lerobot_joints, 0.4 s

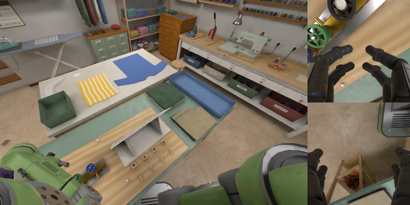R joints 85 -50 86 73 125 141 -50, 105 -496 186, 0 0 -100, 0 100 0, 126, tips 18 -74 147, 18 74 147, -18 74 147, -18 -74 147. L joints 55 -14 39 89 115 154 -41, 282 491 137, -1 0 -100, 18 98 0, 22, tips 18 19 146, 18 -19 146, -18 -16 145, -18 16 145. Torso joints 827. Base. Camera 108 -7 850, 65 -7 -76, -10 -99 0
{"right_j1.pos": 85.3, "right_j2.pos": -49.9, "right_j3.pos": 86.3, "right_j4.pos": 72.9, "right_j5.pos": 125.4, "right_j6.pos": 140.8, "right_j7.pos": -49.8, "right_grip.pos": 100, "right_thumb_x.pos": 18.4, "right_thumb_y.pos": -73.8, "right_thumb_z.pos": 146.7, "right_index_x.pos": 18.4, "right_index_y.pos": 73.7, "right_index_z.pos": 146.7, "right_middle_x.pos": -18.4, "right_middle_y.pos": 73.7, "right_middle_z.pos": 146.7, "right_ring_x.pos": -18.4, "right_ring_y.pos": -73.7, "right_ring_z.pos": 146.7, "left_j1.pos": 55.3, "left_j2.pos": -14.0, "left_j3.pos": 39.4, "left_j4.pos": 89.3, "left_j5.pos": 114.9, "left_j6.pos": 153.5, "left_j7.pos": -40.6, "left_grip.pos": 18, "left_thumb_x.pos": 18.3, "left_thumb_y.pos": 19.5, "left_thumb_z.pos": 146.5, "left_index_x.pos": 18.4, "left_index_y.pos": -19.0, "left_index_z.pos": 146.2, "left_middle_x.pos": -18.4, "left_middle_y.pos": -15.7, "left_middle_z.pos": 145.3, "left_ring_x.pos": -18.4, "left_ring_y.pos": 15.5, "left_ring_z.pos": 145.2, "t1.pos": 827.2, "forward.pos": 0.0, "left.pos": 0.0, "turn_left.pos": 0.0}

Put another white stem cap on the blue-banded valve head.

{"right_j1.pos": 85.3, "right_j2.pos": -50.0, "right_j3.pos": 86.2, "right_j4.pos": 73.0, "right_j5.pos": 125.5, "right_j6.pos": 140.7, "right_j7.pos": -49.8, "right_grip.pos": 100, "right_thumb_x.pos": 18.4, "right_thumb_y.pos": -73.8, "right_thumb_z.pos": 146.7, "right_index_x.pos": 18.4, "right_index_y.pos": 73.6, "right_index_z.pos": 146.7, "right_middle_x.pos": -18.4, "right_middle_y.pos": 73.6, "right_middle_z.pos": 146.7, "right_ring_x.pos": -18.4, "right_ring_y.pos": -73.6, "right_ring_z.pos": 146.7, "left_j1.pos": 42.1, "left_j2.pos": -2.2, "left_j3.pos": 26.3, "left_j4.pos": 87.1, "left_j5.pos": 122.8, "left_j6.pos": 144.2, "left_j7.pos": -19.5, "left_grip.pos": 20, "left_thumb_x.pos": 18.3, "left_thumb_y.pos": 20.6, "left_thumb_z.pos": 146.4, "left_index_x.pos": 18.4, "left_index_y.pos": -20.6, "left_index_z.pos": 146.0, "left_middle_x.pos": -18.4, "left_middle_y.pos": -19.3, "left_middle_z.pos": 145.9, "left_ring_x.pos": -18.4, "left_ring_y.pos": 19.1, "left_ring_z.pos": 145.9, "t1.pos": 827.2, "forward.pos": 0.1, "left.pos": -0.1, "turn_left.pos": 0.0}
